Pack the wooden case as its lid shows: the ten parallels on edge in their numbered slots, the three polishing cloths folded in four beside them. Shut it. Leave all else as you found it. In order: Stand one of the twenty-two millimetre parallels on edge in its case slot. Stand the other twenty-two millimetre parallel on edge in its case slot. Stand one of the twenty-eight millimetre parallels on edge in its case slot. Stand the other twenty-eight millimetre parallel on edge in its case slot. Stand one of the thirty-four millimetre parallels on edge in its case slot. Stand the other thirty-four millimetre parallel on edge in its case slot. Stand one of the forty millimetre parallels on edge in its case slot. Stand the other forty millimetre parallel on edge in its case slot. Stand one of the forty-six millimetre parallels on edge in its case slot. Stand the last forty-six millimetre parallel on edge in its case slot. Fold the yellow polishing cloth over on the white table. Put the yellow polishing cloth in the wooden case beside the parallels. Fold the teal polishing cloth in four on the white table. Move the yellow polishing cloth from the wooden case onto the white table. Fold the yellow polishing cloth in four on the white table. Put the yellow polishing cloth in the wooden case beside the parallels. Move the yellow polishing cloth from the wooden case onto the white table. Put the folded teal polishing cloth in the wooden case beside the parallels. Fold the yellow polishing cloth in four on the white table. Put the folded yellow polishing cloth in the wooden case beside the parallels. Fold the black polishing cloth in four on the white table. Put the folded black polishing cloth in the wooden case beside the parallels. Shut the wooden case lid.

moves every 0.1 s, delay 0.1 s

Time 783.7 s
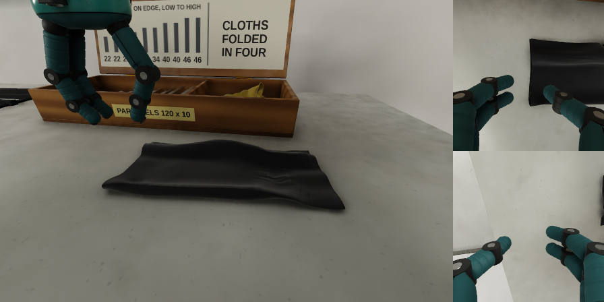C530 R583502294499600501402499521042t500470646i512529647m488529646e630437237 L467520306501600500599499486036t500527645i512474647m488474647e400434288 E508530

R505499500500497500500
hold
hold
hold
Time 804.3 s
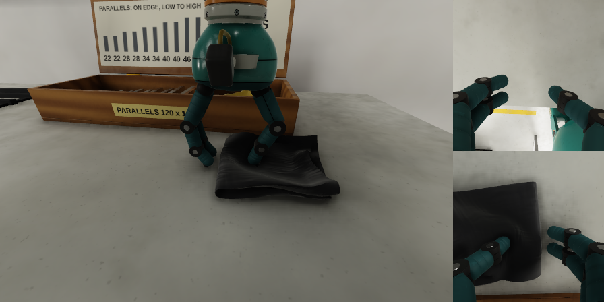C530 R505534307500600500401500512043t500470645i512530646m488530646e573450288 L434493293500600500599500486049t500533645i512468647m488467646e371436252 E508530

Rt500498501i500500501m500501501
Ri500501501
hold
hold
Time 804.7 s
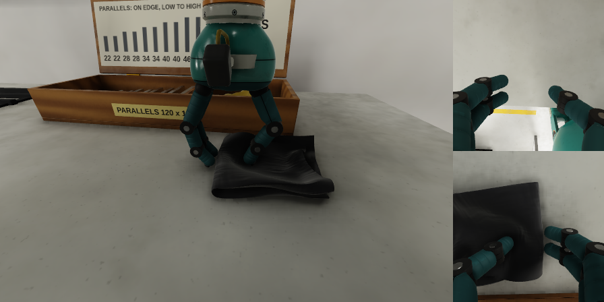C530 R505534307500600500401500512039t500472645i512528646m488528647e573450288 L434493293500600500599500486049t500533645i512468647m488467646e371436252 E508530

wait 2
R500501500
R500502500
R500503500
hold
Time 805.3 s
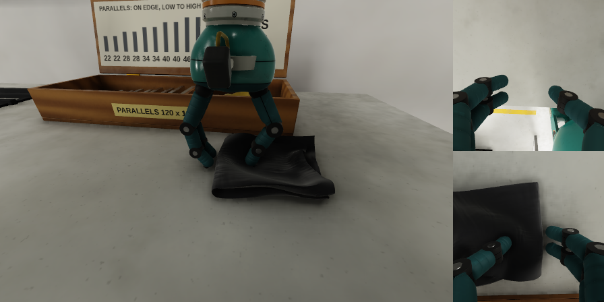C530 R505534307500600501401500512042t500470646i512529647m488529647e573450288 L434493293500600500599500486049t500533645i512468647m488467646e371436252 E508530

R500502500t500499500
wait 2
Rt500505500i500495500m500494500
hold
Ri500494500
Rt500505500i500494500m500494500
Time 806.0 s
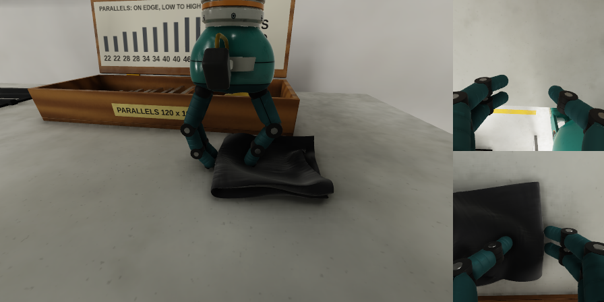C530 R505534307500600500401500512036t500472645i512526647m488526647e572450288 L434493293500600500599500486049t500533645i512468647m488467646e371436252 E508530

Rt500505500i500494500m500494500
Ri500494500m500494500
Rt500504501i500494500m500494500
Rt500504501i500494500m500494500
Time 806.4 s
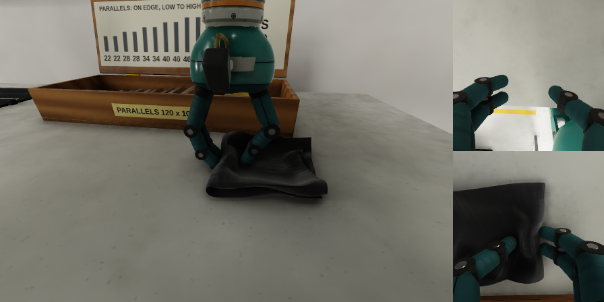C530 R505534307500600500401500512025t500477645i512520647m488519647e572450288 L434493293500600500599500486049t500533645i512468647m488467646e371436252 E508530

Rt500505500i500494500m500494500
Rt500506499i500494499m500493499
Rt500507499i500493499m500493499
Ri500494500m500493500
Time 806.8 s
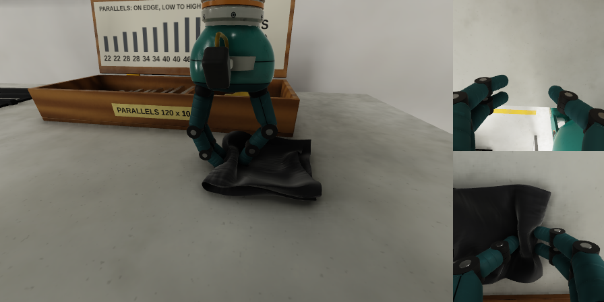C530 R505534307500600501401500512016t500480646i512514647m488514647e572450288 L434493293500600500599500486049t500533645i512468647m488467646e371436252 E508530

Rt500505500i500495500m500494500
Rt500505500i500495500m500494500
Rt500505500i500494500m500493499
Rt500501500i500494500m500493499
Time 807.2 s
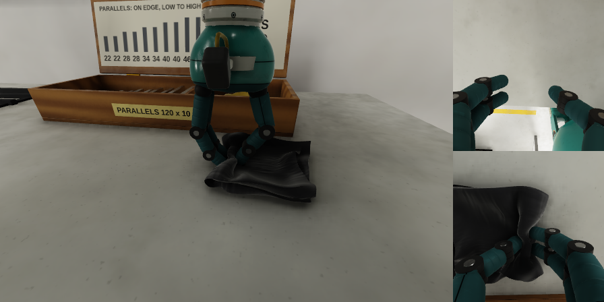C530 R505534307500600501401500512007t500485646i512509647m488508648e572450288 L434493293500600500599500486049t500533645i512468647m488467646e371436252 E508530

Ri500493499m500493499
Rt500503499i500497499m500497499
Rt500508497i500495497m500495497
Rt500511496i500494497m500493496
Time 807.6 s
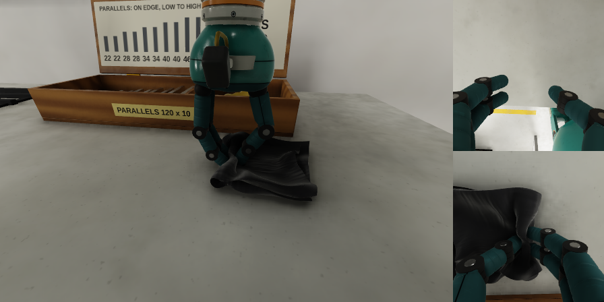C530 R505534307500600501401500512003t500484646i512505647m488505648e573450288 L434493293500600500599500486049t500533645i512468647m488467646e371436252 E508530

Rt500511496i500493497
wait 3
Ri500493497
R501501499t500510496m500492496
R501499499
